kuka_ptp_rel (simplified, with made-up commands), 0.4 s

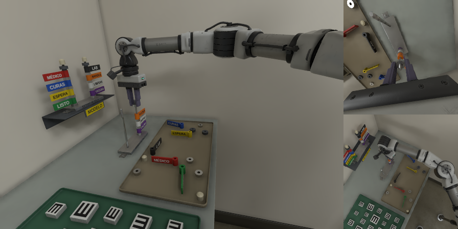R joints 12 98 -96 55 -80 90 -74, 887 171 163, 0 -1 -100, 90 43 0, 23. Torso joints 657. Camera 256 467 381, 73 -57 -38, -63 -78 -5

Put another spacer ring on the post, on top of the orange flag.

PTP_REL {A1 0.31, A2 -0.45, A3 -0.21, A4 0.31, A5 -0.24, A6 -0.48, A7 -0.03}
GRIP(0.0)
